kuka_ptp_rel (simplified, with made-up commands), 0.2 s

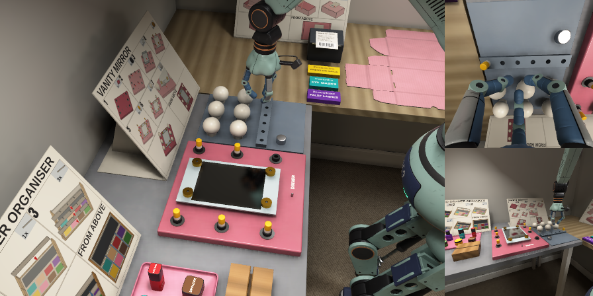R joints 23 36 98 5 39 -85, 463 -205 93, 0 0 -100, 53 85 0, 22, tips 0 -19 146, 17 9 147, -16 10 146. Torso joints 277. Base. Camera 407 822 841, 12 -72 -68, -99 -17 1

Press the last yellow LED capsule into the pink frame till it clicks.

PTP_REL {A1 4.24, A2 2.26, A3 -1.98, A4 0.83, A5 -0.02, A6 -4.86}
GRIP(22.4)
